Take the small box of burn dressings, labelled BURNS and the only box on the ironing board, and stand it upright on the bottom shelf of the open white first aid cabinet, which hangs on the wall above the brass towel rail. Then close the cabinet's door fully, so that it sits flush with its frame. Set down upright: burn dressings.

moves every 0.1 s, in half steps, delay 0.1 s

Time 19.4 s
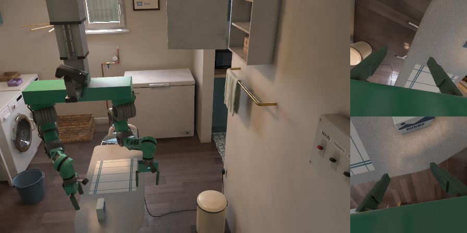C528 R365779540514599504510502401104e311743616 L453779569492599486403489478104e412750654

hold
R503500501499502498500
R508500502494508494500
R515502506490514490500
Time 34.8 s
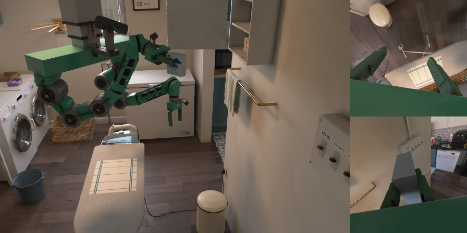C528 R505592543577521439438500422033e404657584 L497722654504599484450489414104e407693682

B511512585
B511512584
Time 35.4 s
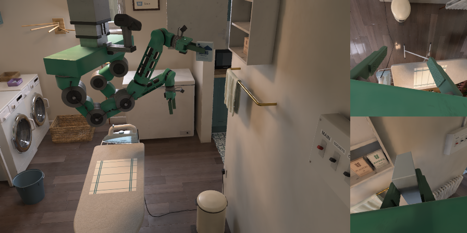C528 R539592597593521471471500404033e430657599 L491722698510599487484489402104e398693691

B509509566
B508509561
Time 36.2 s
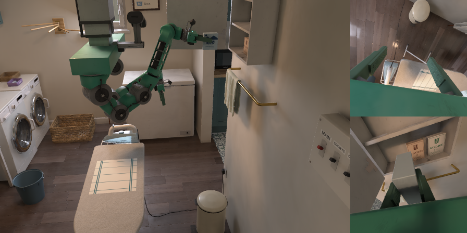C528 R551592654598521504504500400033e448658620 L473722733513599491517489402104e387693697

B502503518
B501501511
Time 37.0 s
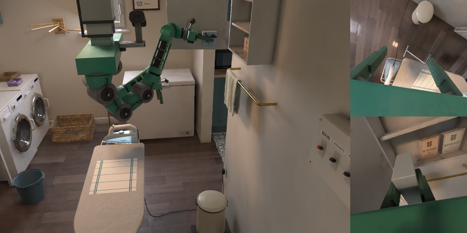C528 R552592664597521509510500400033e450658624 L469722739514599492523489403104e385693697

R538502507
R564504508
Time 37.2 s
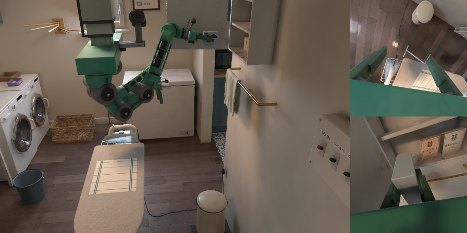C528 R554592664597521509510500400033e450657624 L469722739514599492523489403104e385693697

R581506511500502500500
R592508514
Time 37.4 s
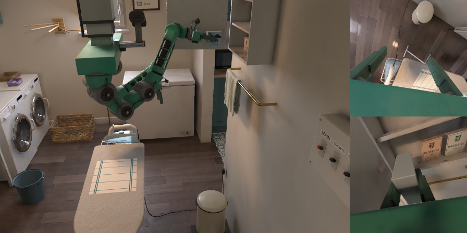C528 R560593665597521509509500400033e453655624 L469722739514599492523489403104e385693697

R592506514
R586504512
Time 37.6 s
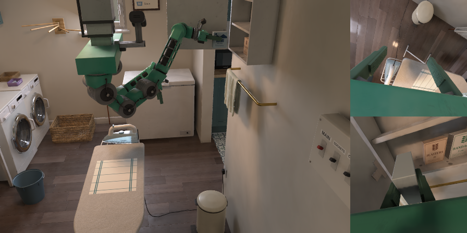C528 R569594667597522508508500400033e456652624 L469722739514599492523489403104e385693697

R580504509
R575504507
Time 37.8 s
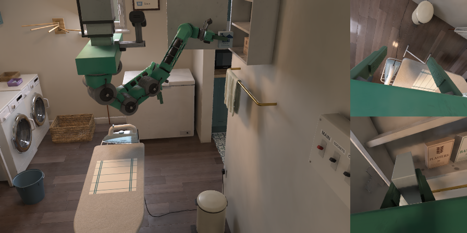C528 R577594668597522508508500400033e460648624 L469722739514599492523489403104e385693697

R574504505
R572502506
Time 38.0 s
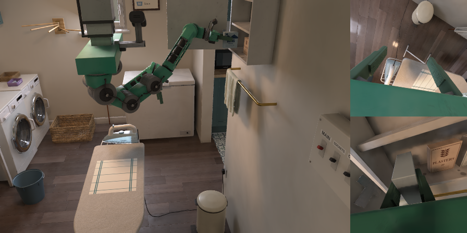C528 R584595668597522508508500400033e463645624 L469722739514599492523489403104e385693697

R572502506
R566506505
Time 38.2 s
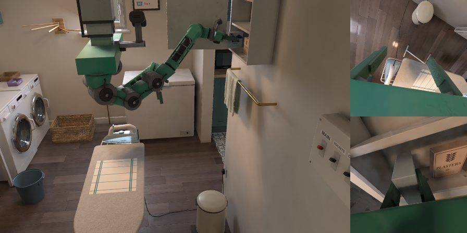C528 R591595669597522508508500400033e466640624 L469722739514599492523489403104e385693697

R556510506
R540514503
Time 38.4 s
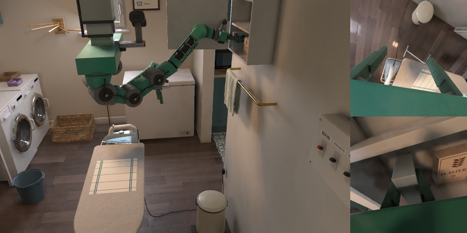C528 R598595669597521508509500400033e468635624 L469722739514599492523489403104e385693697

R527514504
R514508501
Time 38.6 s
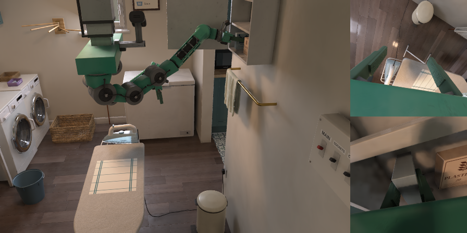C528 R601597669597521508509500400033e470632623 L469722739514599492523489403104e385693697

R505504502
hold
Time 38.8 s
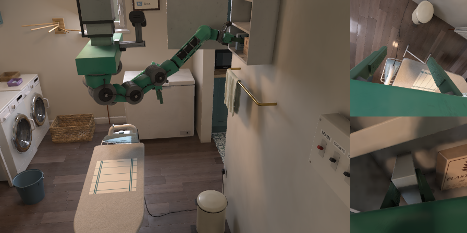C528 R603598670597521508509500400033e470632623 L469722739514599492523489403104e385693697

hold
hold
R500502500
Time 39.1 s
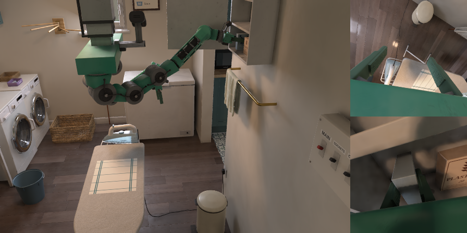C528 R602598670597521509509500400033e470632623 L469722739514599492523489403104e385693697

R500506500
R500510500
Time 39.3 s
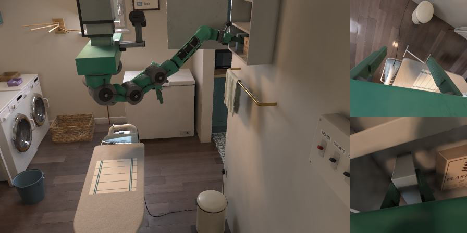C528 R602598670597521509509500400033e470632623 L469722739514599492523489403104e385693697

R500510500
R501510502
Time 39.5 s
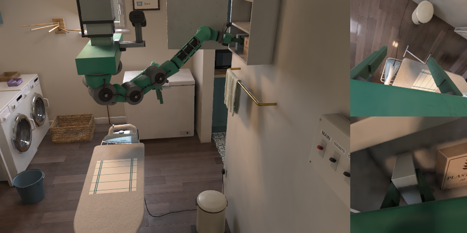C528 R602599670597521509509500400033e470633623 L469722739514599492523489403104e385693697

R501510502
R500500500500500500500
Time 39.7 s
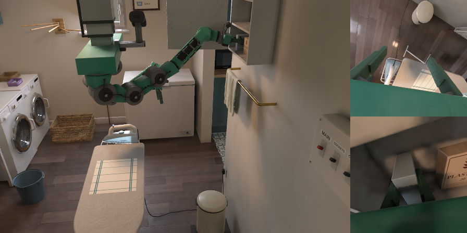C528 R602599670597521509509500400033e470634623 L469722739514599492523489403104e385693697

hold
hold
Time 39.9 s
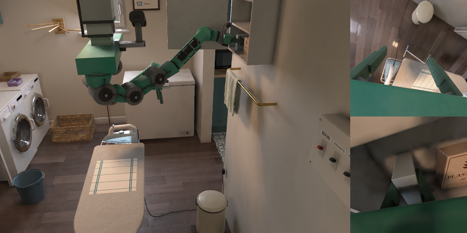C528 R602599670597521509509500400033e470634623 L469722739514599492523489403104e385693697

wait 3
R500500500500500500514
hold
hold
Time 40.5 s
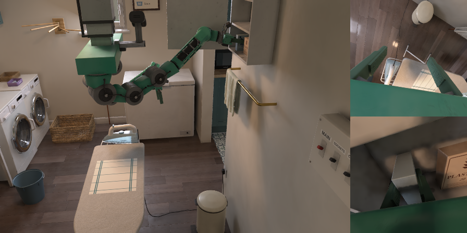C528 R602599670597521509509500400033e470634623 L469722739514599492523489403104e385693697

hold
hold
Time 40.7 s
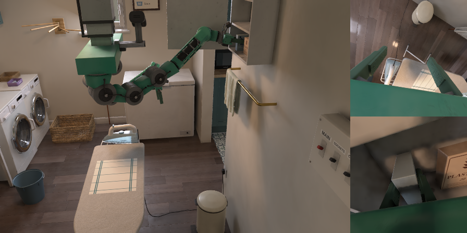C528 R602599670597521509509500400039e470634623 L469722739514599492523489403104e385693697

hold
hold
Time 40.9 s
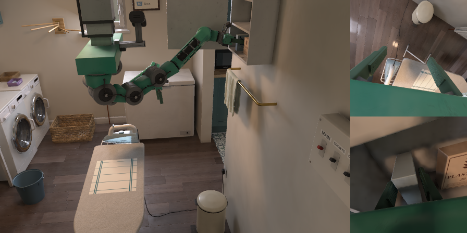C528 R602599670597521509509500400047e470634623 L469722739514599492523489403104e385693697

R488500500
R470500498
R445500496
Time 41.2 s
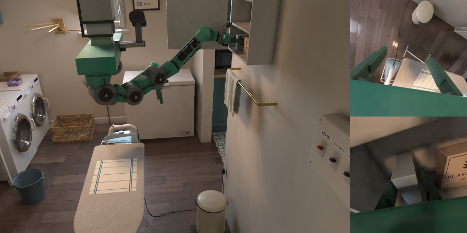C528 R602599670597521509509500400047e470634623 L469722739514599492523489403104e385693697

R424502494
R407500492
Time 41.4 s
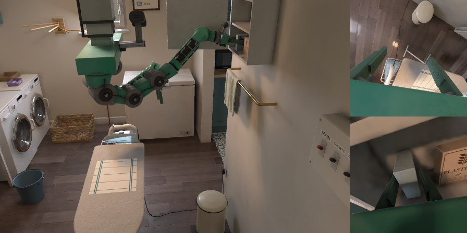C528 R597599669597521509509500400047e468639623 L469722739514599492523489403104e385693697

R397500490500502500496
R391504491499502498500
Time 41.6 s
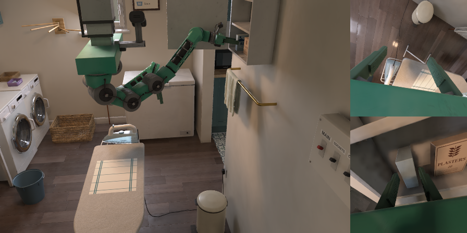C528 R589599668597520509509500400047e465646623 L469722739514599492523489403104e385693697

R386510492500502496491
R383520495500502488500
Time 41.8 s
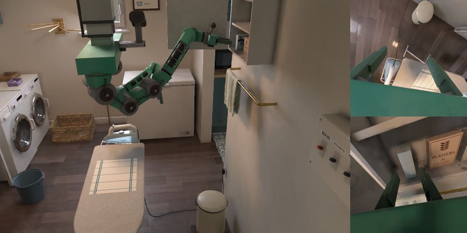C528 R578599668598520508508500400046e461652624 L469722739513599492523489403104e385693697

R383528498502502483495
R384536500501504477500
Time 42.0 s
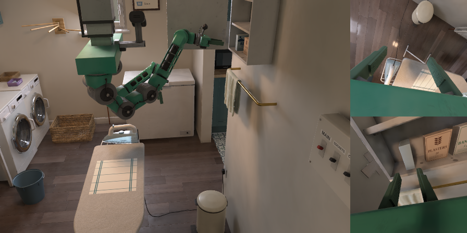C528 R567600667598517508508500400038e455660624 L469722739513599492523489403104e385693697

R386536500500504475495
R386536500502504474500
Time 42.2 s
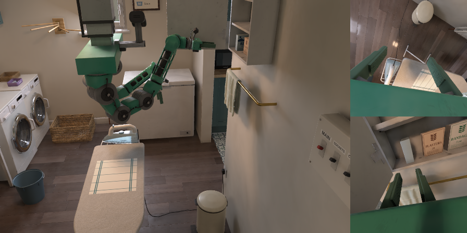C528 R556604667599509508508500400034e448670623 L469722739513599492523489403104e385693697

R386536500502504474495
R386538503501506472500
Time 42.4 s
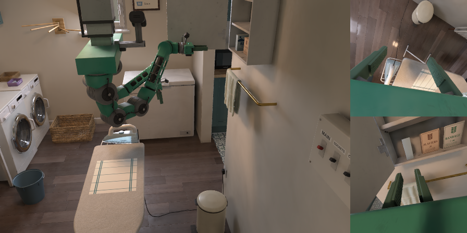C528 R545607667600501507507500400029e440680621 L469722739513599492523489403104e385693697

R387538505501506472492
R390536515501508472500
